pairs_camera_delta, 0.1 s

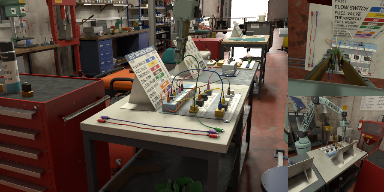R 160 -180 1281, -10 94 33, 42 -26 87, 13. Base. Camera 1315, -3 -96 -28

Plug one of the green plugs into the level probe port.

position x=+47 y=-10 z=+30 rotation rx=-3.3 ry=+2.4 rz=-7.9 grip=-13 | base forward=+0 left=+0 turn_left=+0.0
